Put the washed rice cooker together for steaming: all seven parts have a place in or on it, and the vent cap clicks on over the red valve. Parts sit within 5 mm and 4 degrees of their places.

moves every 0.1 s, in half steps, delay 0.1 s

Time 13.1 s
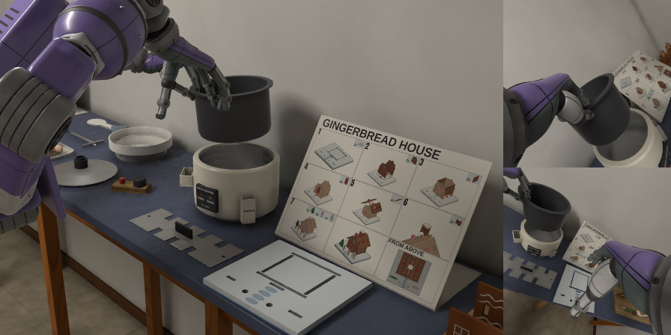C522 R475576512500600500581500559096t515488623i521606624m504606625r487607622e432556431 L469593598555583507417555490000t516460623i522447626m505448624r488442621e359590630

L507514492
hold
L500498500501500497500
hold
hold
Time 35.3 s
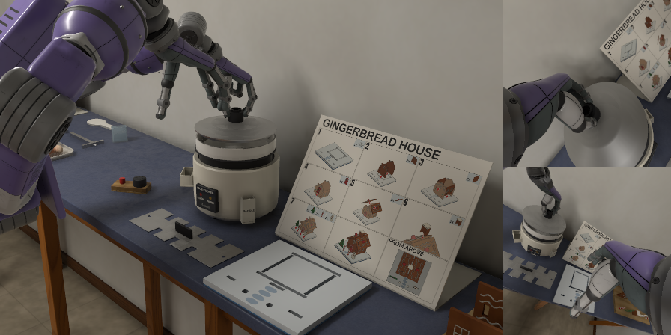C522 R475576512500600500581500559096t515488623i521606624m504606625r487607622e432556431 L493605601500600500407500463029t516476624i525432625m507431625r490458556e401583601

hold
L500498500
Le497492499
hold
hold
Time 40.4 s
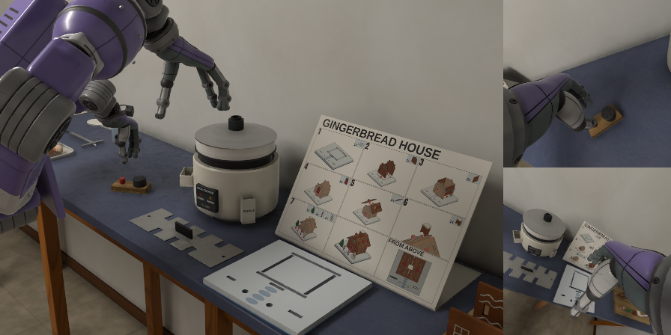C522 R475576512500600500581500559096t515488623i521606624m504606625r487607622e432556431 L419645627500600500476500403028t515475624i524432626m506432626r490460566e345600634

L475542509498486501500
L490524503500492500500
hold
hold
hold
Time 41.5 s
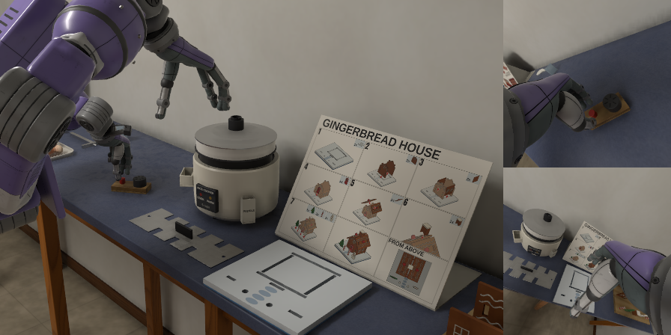C522 R475576512500600500581500559096t515488623i521606624m504606625r487607622e432556431 L414658628500600500485500401027t515474624i524433626m506432626r490460566e342606634

L500512500t500495500i499507499m500506500
Lt500496500i499507499m500506499
Lt500496500i500506500m500506500
Lt500496500i500505500m500505500
Lt500498499i500501499m500501499
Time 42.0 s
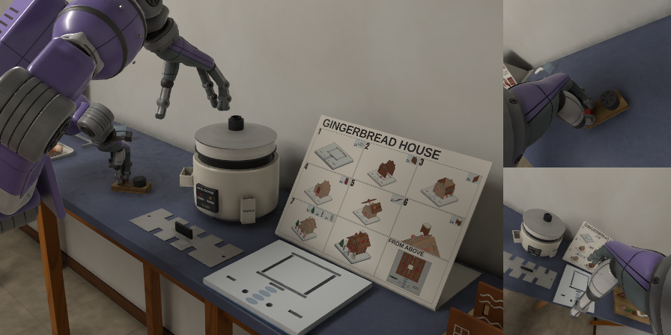C522 R475576512500600500581500559096t515488623i521606624m504606625r487607622e432556431 L414661629500600500485500401010t515468625i524444626m506441625r490460566e342607634

Lt501492498i499502499m500502498r500500498
L500498500t501487496i499504498m500505497r500500497
L500492500t501486495i499506497m499506497
L500484500t501486496i498508497m499508497r500500497
L500472500500502500500t501487496r500500497
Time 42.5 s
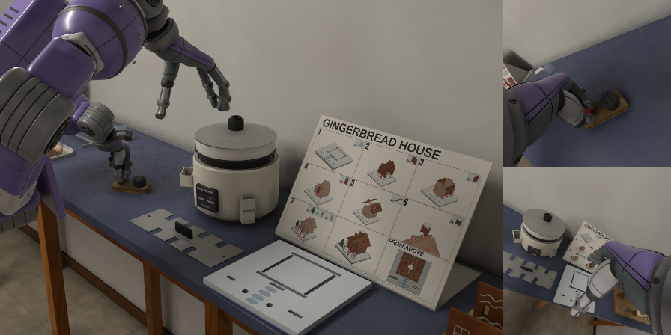C522 R475576512500600500581500559096t515488623i521606624m504606625r487607622e432556431 L414660628500600500485500401007t515465624i524445625m506441625r490460564e342607634

L502458499500506500500i498507498
L510438497500514500500r500500497
Re501500502 L523420492500522500500e504462498
L540406486500528500500
L555406480500530500500r500499497
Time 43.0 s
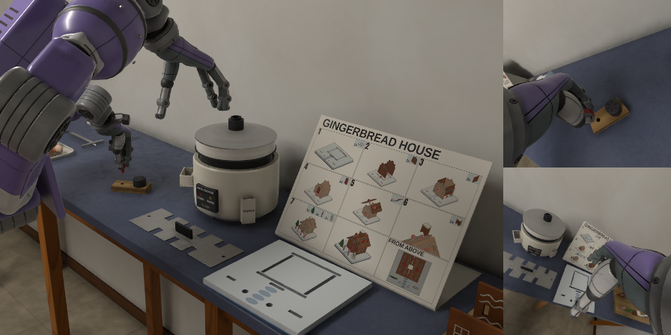C522 R475576512500600500581500559096t515488623i521606624m504606625r487607622e432556431 L416647628500600500476500403007t515465624i523445625m506442625r490460559e341602634

L568412475500532500500
L577418470500532500500
L582426467500532500500r500499499e565458481
L587432467500532500500
L591434467500532500500
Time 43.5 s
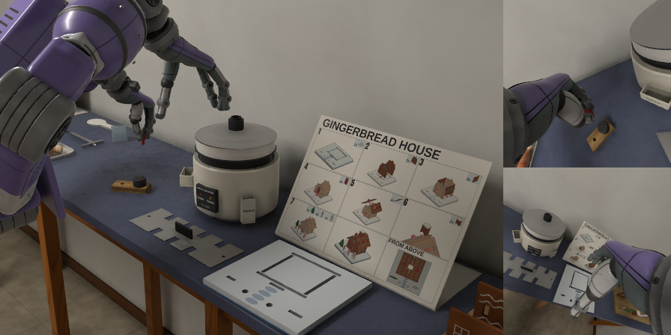C522 R475576512500600500581500559096t515488623i521606624m504606625r487607622e432556431 L434625622499600500451499413007t515465624i523445625m506442625r490458556e354592631

L593440466500532500500
L595444465500532500500
L594446463499532498500
L598446463501532497500e572474452
L598448463501532497500e573472445
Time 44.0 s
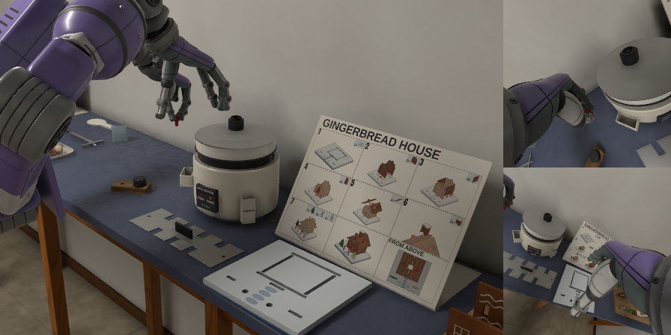C522 R475576512500600500581500559096t515488623i521606624m504606625r487607622e432556431 L458610613498600500428498430007t515465624i523445625m506442625r490458556e374584623

L598452463502532499500e577478436
L598454463499532498500e577480427
L597464464499530498500
L590472468501526497500
L566492476502520499500
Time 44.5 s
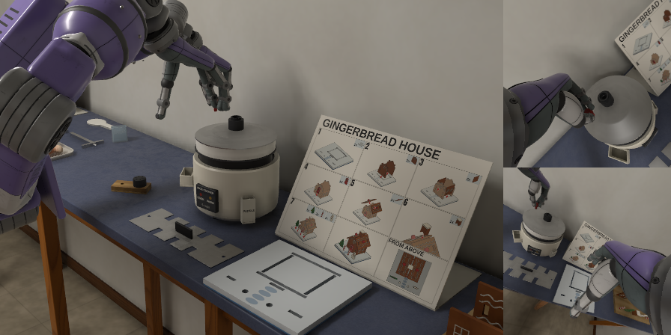C522 R475576512500600500581500559096t515488623i521606624m504606625r487607622e432556431 L483598605498600499412498453007t515465624i523445625m506442625r490458556e394578606

L541508487502514499500
L520512496
hold
hold
hold
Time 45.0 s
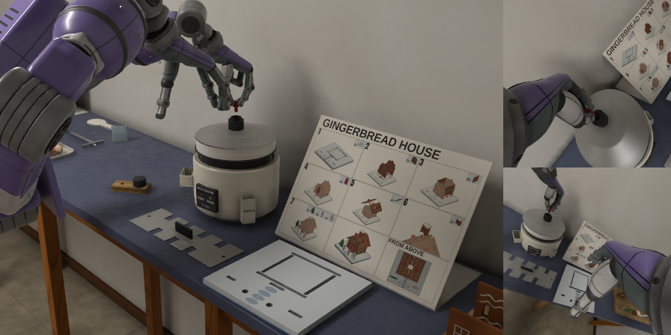C522 R475576512500600500581500559096t515488623i521606624m504606625r487607622e432556431 L493598601499600500407499463007t515465624i523445625m506442625r490458556e402579595

L500500500
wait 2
L502504499497500504500
L502510499495500507500
L501516497
L500520500
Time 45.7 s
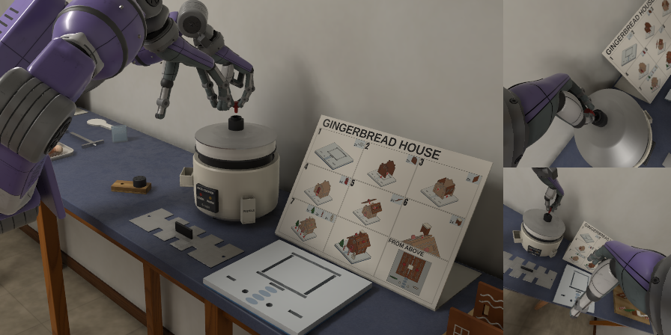C522 R475576512500600500581500559096t515488623i521606624m504606625r487607622e432556431 L493598601496600499407496463007t515465624i523445625m506442625r490458556e404579594

L500520500
L500520500498500501500
L500518500
L500514500
L500508500
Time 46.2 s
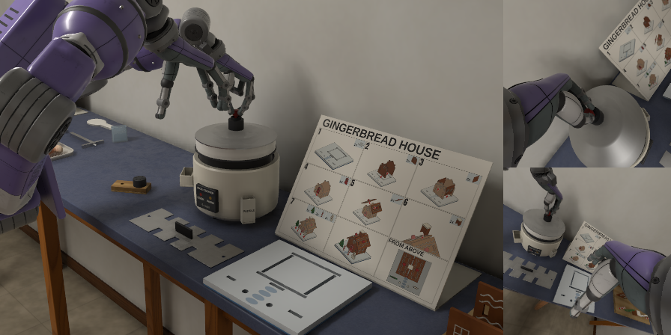C522 R475576512500600500581500559096t515488623i521606624m504606625r487607622e432556431 L493603601495600497407495463007t515465624i523445625m506442625r490458556e403581596

hold
hold
hold
Lt501494498i499503499m500504498
L500500500t500499500i500499500m500500501
Lt500501500m500499500
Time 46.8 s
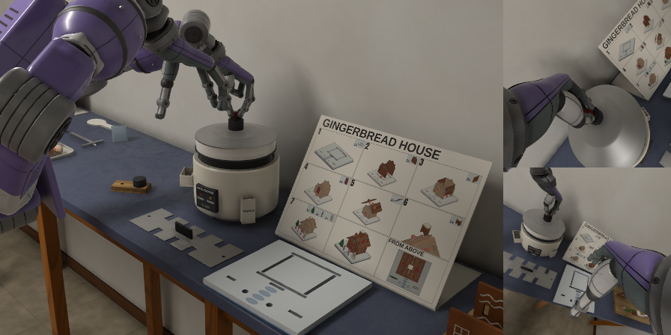C522 R475576512500600500581500559096t515488623i521606624m504606625r487607622e432556431 L493604601495600497407495464007t515466624i523446625m506442625r490458556e403582597

Lt500501500i500498500m500498500
Lt500501500i500498500m500497500
Lt500502500i500497500m500497500
Lt500506500i500489500m500492500r500501504
Li500488500m500492500r500502506
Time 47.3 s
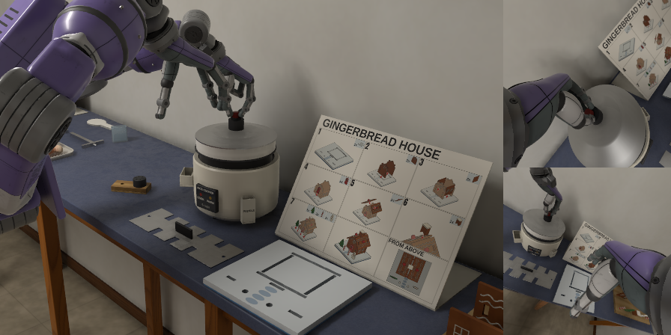C522 R475576512500600500581500559096t515488623i521606624m504606625r487607622e432556431 L493604601495600497407495464013t514469624i523442625m506439625r490458556e403582597

Lt501503500i500490500m501493500r500502506
L500498500i500497500m501498500r500501506
L500482500t500505500i500495500m500495500
L496466500t500511500i500491500m500491500
L470460500502504499500t500513500i500489500m500489500r500500501
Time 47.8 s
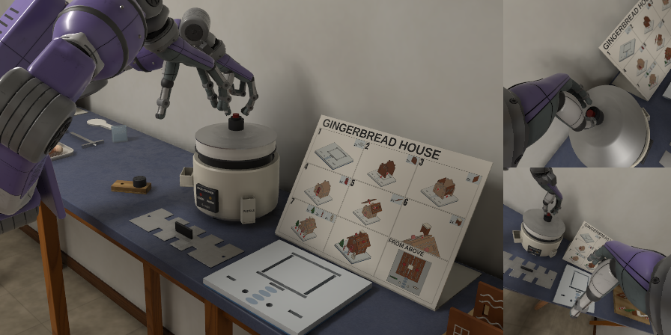C522 R475576512500600500581500559096t515488623i521606624m504606625r487607622e432556431 L493602601495600497407495463031t515475624i523429625m506429625r490460565e403581596

L438468499502506499500r500500501e446486565
L408490502499508498500e421498599
L392514501499508498500
L390534502500508500500
L390540502500508500500
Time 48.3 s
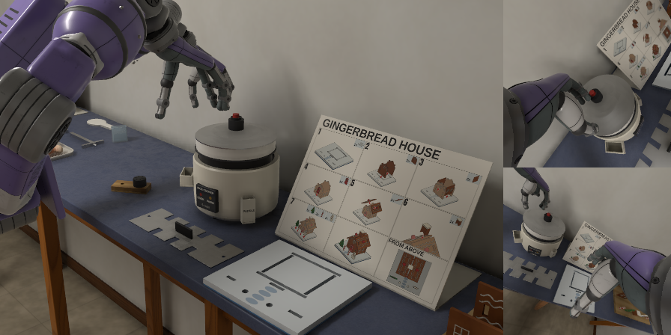C522 R475576512500600500581500559096t515488623i521606624m504606625r487607622e432556431 L474599600497600499405497469052t515487624i523420625m506420625r490460566e389580611

L391544508498508501500
L396546517498508501500
L401550530498508501500e401540553
L405552544500508500500e393540546
L416554559500508500500e394542536
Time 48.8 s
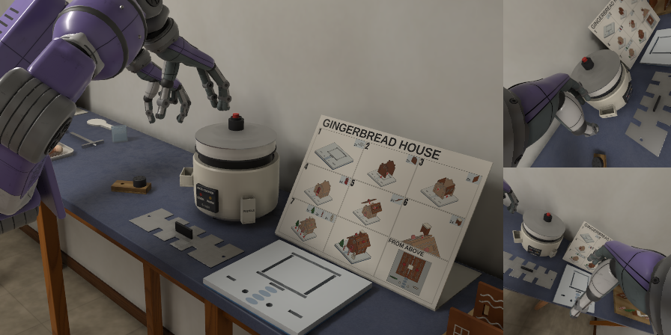C522 R475576512500600500581500559096t515488623i521606624m504606625r487607622e432556431 L448610604498600499403498475052t515487624i523420625m506420625r490460566e365590628

L426558569500508500500e399548527
L440564571500508500500e407548518
L448572569500508500500e415544511
L460586560500508500500e425544504
L470598546500508500500e436538500
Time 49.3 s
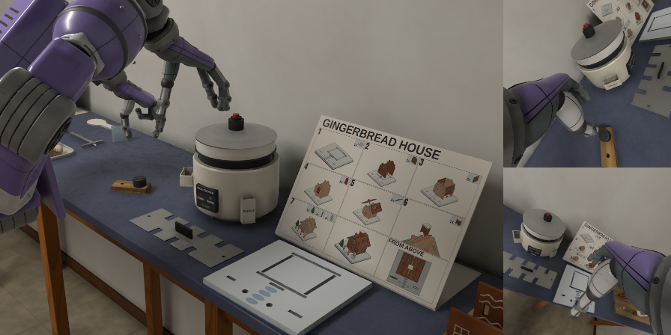C522 R475576512500600500581500559096t515488623i521606624m504606625r487607622e432556431 L431627621499600500402499482052t515487624i523420625m506420625r490460566e340601634

L481600528500508500500e458536498
L487594518499508498500e469532496
L494578510499506498500
L497554504
L500528500502502499500
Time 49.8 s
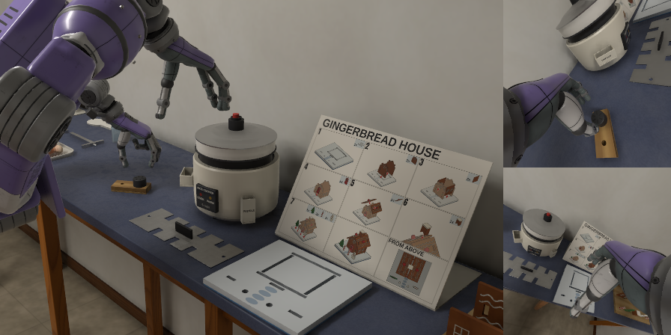C522 R475576512500600500581500559096t515488623i521606624m504606625r487607622e432555431 L427649627500600499401500488052t515487624i523420625m506420625r490460566e329610633

hold
hold
hold
L500508500
L500518500
L500530500
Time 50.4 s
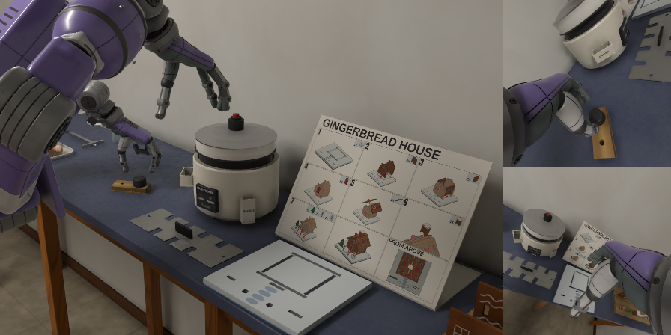C522 R475576512500600500581500559096t515488623i521606624m504606625r487607622e432555431 L427652627500600500401500489052t515487624i523420625m506420625r490460566e328611633

L500538500t500496500i500503500m500503500
L499536498t500494500i500505500m500505500
L500526500t500494500m500505500
L500512500t500495500i500504500m500505500
Lt500496500i500504500m500505500
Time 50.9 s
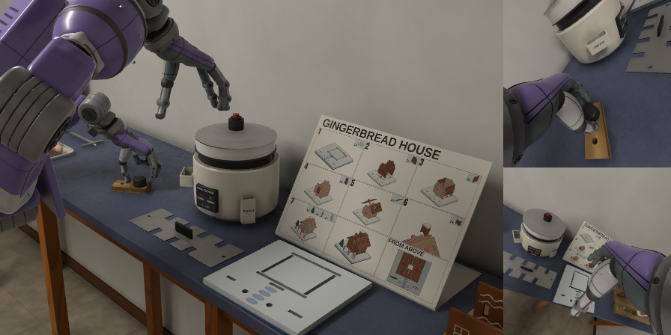C522 R475576512500600500581500559096t515488623i521606624m504606625r487607622e432555431 L427660627500600500401500489043t515482624i523424625m506424625r490460566e328614633

Lt500496500i500504500m500505500
Lt500496500i500504500m500505500
Lt500496500i500504500m500505500
Lt500499500i500504500m500505500
L500498500i500499500m500501500
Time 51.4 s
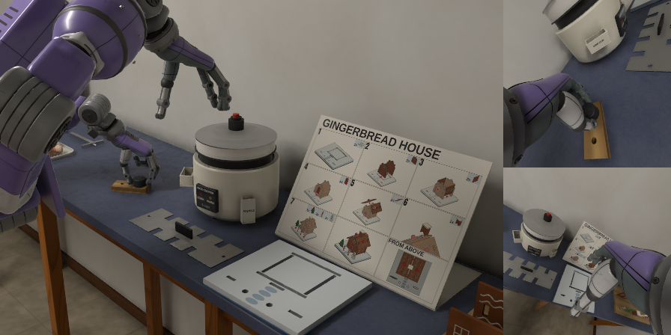C522 R475576512500600500581500559096t515488623i521606624m504606625r487607622e432555431 L427661627500600500401500489032t515477625i523430625m506431626r490460566e328614633

L502484499500498500500t501483495i499506498m500507497r500500499
L502464499t503466488i499514496m499514494r500500497
L505438497500496500500t505457481i498521493m499520490
L509418495500494500500t504460482r500500497
L520404491500492500500i497521493m500521490r500500497e534464504
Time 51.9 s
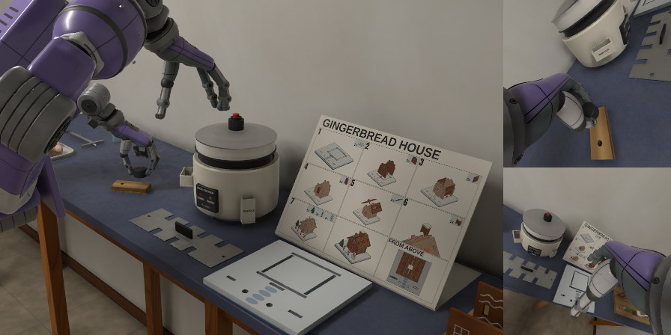C522 R475576512500600500581500559096t515488623i521606624m504606625r487607622e432555431 L427652626500600500401500487027t516474624i524431625m506432625r490460563e329612633

L530398488500492500500
L543400484500492500500m499521491r500500497
L552406479498492501500
L563412473498492501500t504460482r500499497
L571420471500492500500
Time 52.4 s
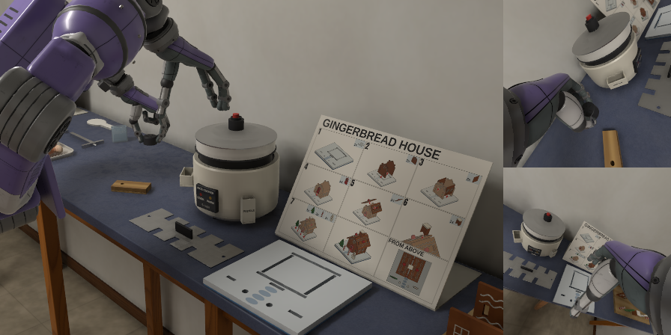C522 R475576512500600500581500559096t515488623i521606624m504606625r487607622e432556431 L437627623500600499402500480027t516474624i524431625m506432625r490460559e342603634

L578428467502492499500e595452479
L581434466502492499500i497521493r500499498e593448471
L586442465500492500500
L589446464500492500500
L591450463502492499500r500499499
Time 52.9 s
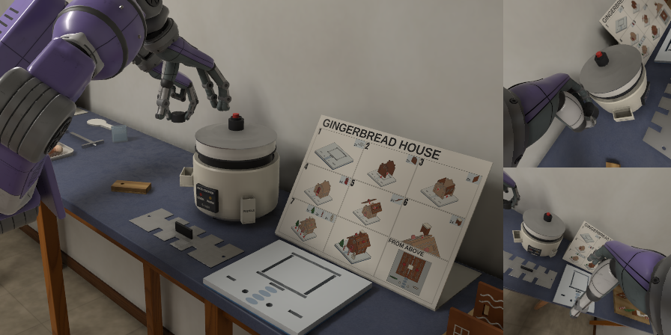C522 R475576512500600500581500559096t515488623i521606624m504606625r487607622e432556431 L458610615499600499404499473027t516474624i524431625m505432625r490458556e366592629

L593452462502492499500
L591458463502492499500
L593462462502492499500
L589470464501492497500
L582480467501494497500
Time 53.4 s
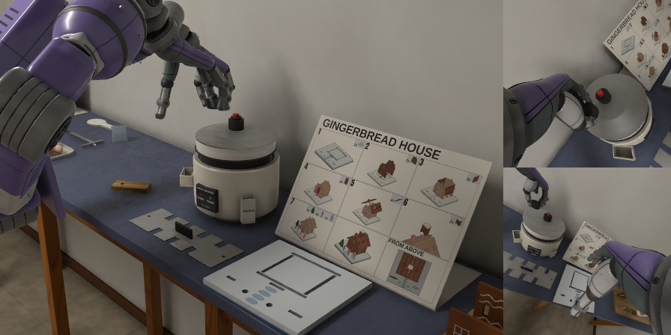C522 R475576512500600500581500559096t515488623i521606624m504606625r487607622e432556431 L482598605499600500406499466027t516474624i524431625m505432625r490457555e390582612

L558498478501496497500
L536512487502496499500
L517514498
hold
L500500500499500498500
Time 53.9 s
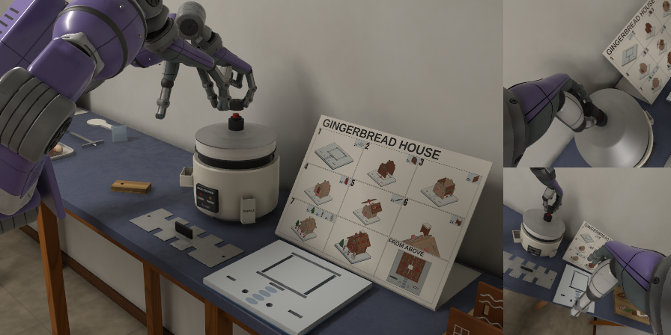C522 R475576512500600500581500559096t515488623i521606624m504606625r487607622e432556431 L493599601499600500407500463027t516474624i524431625m505432625r490457555e402580597

L500500500
hold
hold
hold
L499510498
L499522498503500501500t503461482e493504513
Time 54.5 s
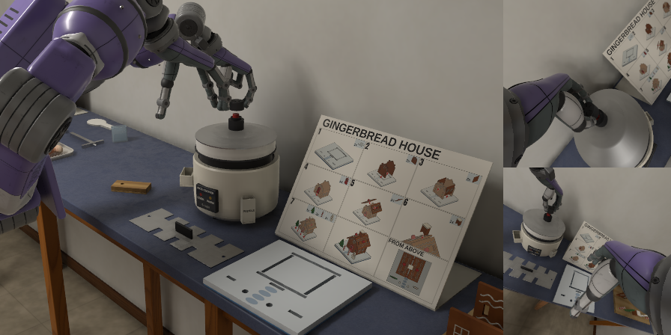C522 R475576512500600500581500559096t515488623i521606624m504606625r487607622e432556431 L493599601500600500407500463027t516474624i524431625m505432625r490457555e402581598

L498526501
L498522501
L500520500
L500518500
L500520500
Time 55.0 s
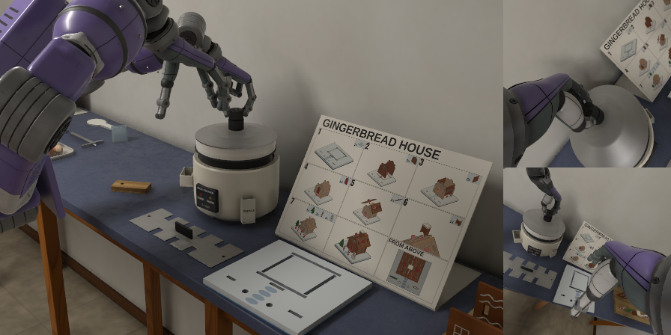C522 R475576512500600500581500559096t515488623i521606624m504606625r487607622e432556431 L493605601500600501407500463027t515474624i524431625m505432625r490457555e400583601

L500524500
L500530500
L500536500
L501536502t505460482
L503536501
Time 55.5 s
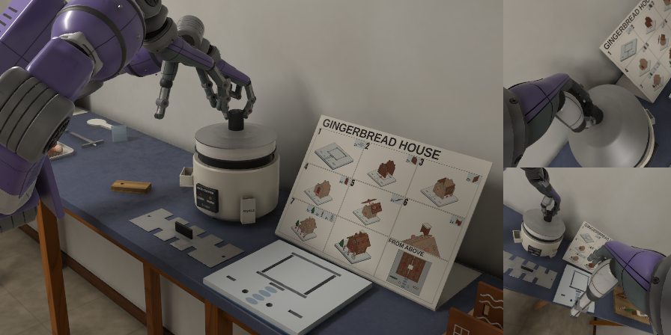C522 R474576512500600500581500559096t515488623i521606624m504606625r487607622e432556431 L493606601502600501407502463026t515473624i524431625m505431625r490457555e400584603

hold
L501532502
L501522502
L501510502
L503498501
L500488500
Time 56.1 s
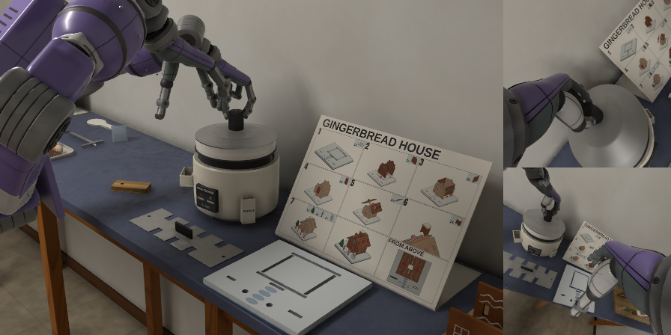C522 R475576512500600500581500559096t515488623i521606624m504606625r487607622e432556431 L493605601501600501407501463027t515473624i524431625m505432625r490457555e400584602

L500488500
hold
hold
hold
L500500500
L500504500t503469488i498515496m500516494
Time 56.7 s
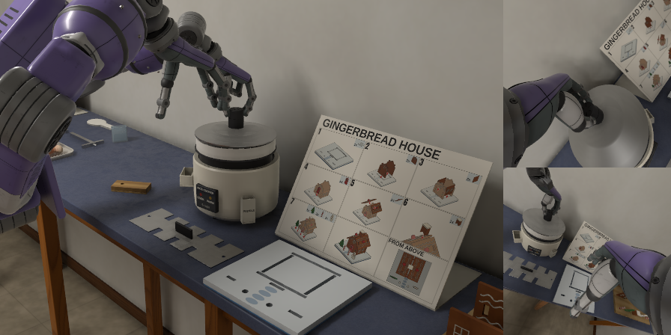C522 R475576512500600500581500559096t515488623i521606624m504606625r487607622e432556431 L493604601500600501407500463027t515473624i524431625m505432625r490457555e401583601

Lt501489497i499505499m500506498
Lt500501500i500499500m500499500
Lt500501500i500499500m500499500
Lt500501500i500498500m500498500
Lt500501500i500498500m500498500
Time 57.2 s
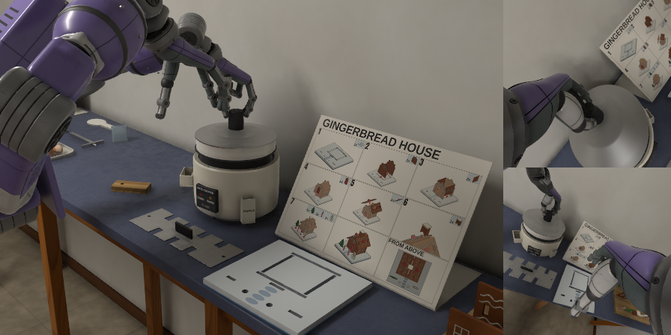C522 R475576512500600500581500559096t515488623i521606624m504606625r487607622e432556431 L493605601500600501407500463032t515476624i524429625m505430625r490457555e400583601

Lt500506500i500494500m500495500r500501502
Lt500512500i500490500m501490500r500501505
Lt500509500i500492500m501493500r500501506
Li500497500r500501505
Lt501500500i500501500r500501505
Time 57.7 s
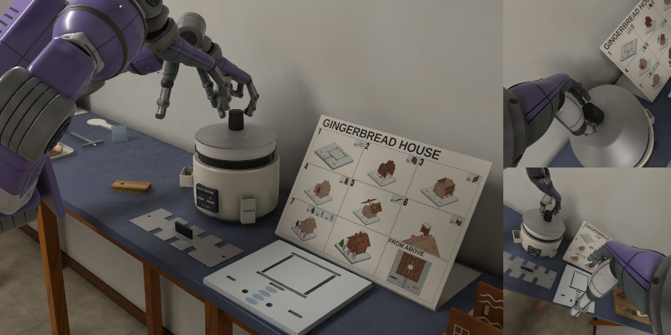C522 R475576512500600500581500559096t515488623i521606624m504606625r487607622e432556431 L493604601500600501407500463051t515486624i524419625m506421625r490459561e400583601

Lt500499500r500501504
hold
Lr500500502
hold
L500498500t500503500i500497500m500497500
L500480500t500508500i500492500m500492500
L496462505
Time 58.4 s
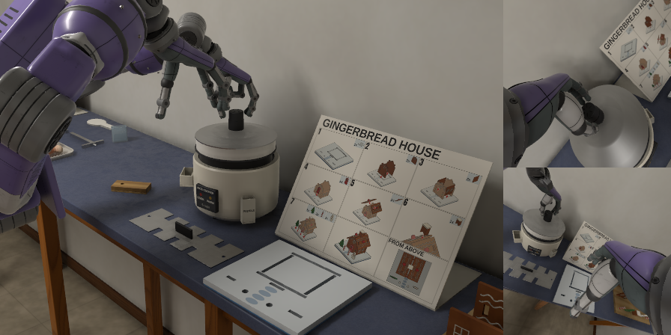C522 R475576512500600500581500559096t515488623i521606624m504606625r487607622e432556431 L493604601500600501407500463051t515486624i524420625m506420625r490460566e401583601

L479460525503502501500
L459468551505502502500
L442490579508502502500e450496559
L433510590511502503500e437506572
L431524591511502503500e432516573
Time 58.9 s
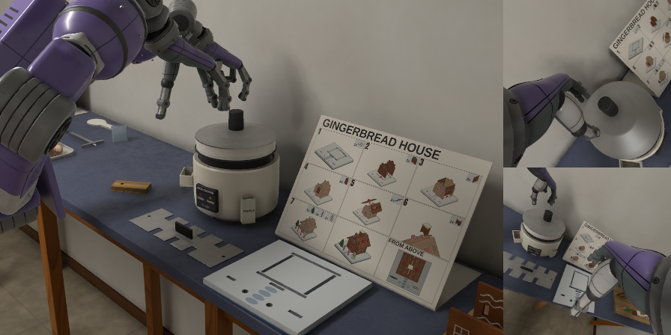C522 R475576512500600500581500559096t515488623i521606624m504606625r487607622e432556431 L485597610499600504407500464065t515493624i524413625m506413625r490460566e395580606

L430528590509502504500e431520566
L431532587509502504500
L430534590509502504500
L433534588509502504500
L432536589509500504500
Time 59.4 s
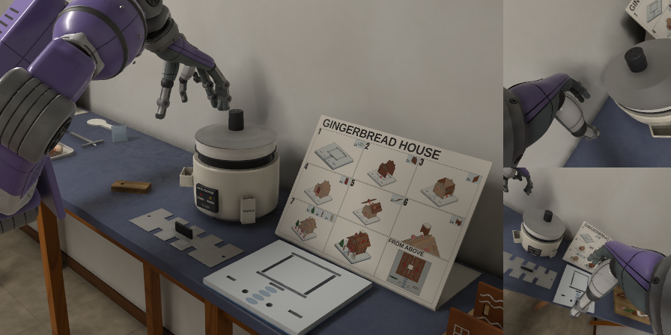C522 R475576512500600500581500559096t515488623i521606624m504606625r487607622e432556431 L467604633496599513406501466065t515493624i524413625m506413625r490460566e377585622

L432536589509502504500
L432538589509502504500e430526531
L434538585511502503500e436518525
L433540586511502503500
L433540586509502504500
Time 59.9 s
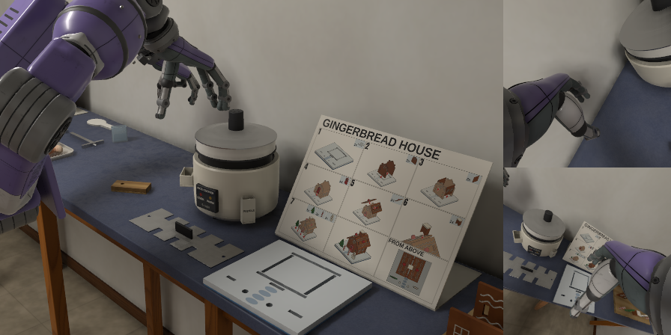C522 R475576512500600500581500559096t515488623i521606624m504606625r487607622e432556431 L449613656493597522405501467065t515493624i524413625m506413625r490460566e360592630

L432540589508502502500
L433542588510502502500
L434540585511502503500
L434540585511500503500e457518505
L433542586509500504500e458514502
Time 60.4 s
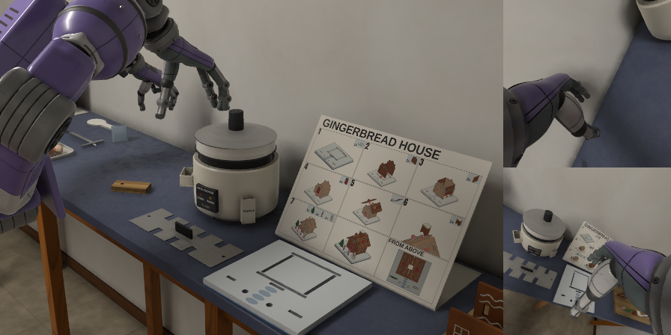C522 R475576512500600500581500559096t515488623i521606624m504606625r487607622e432556431 L431624678491595530405501469065t515493624i524413625m506413625r490460566e346600634

L431542587509502504500
L433542586511502503500
L435544587511502503500
L434544585511502503500
L434542585510502502500
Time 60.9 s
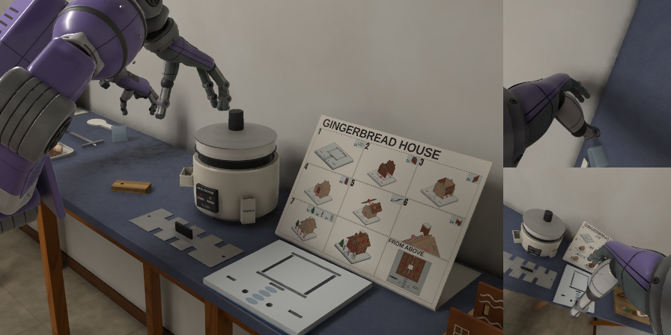C522 R475576512500600500581500559096t515488623i521606624m504606625r487607622e432556431 L413635700488592538404500471065t515493624i524413625m506413625r490460566e337604634

L433542586510502502500
L439542580511502503500
L446538572509502504500
L458530557508500502500
L469520539505500502500
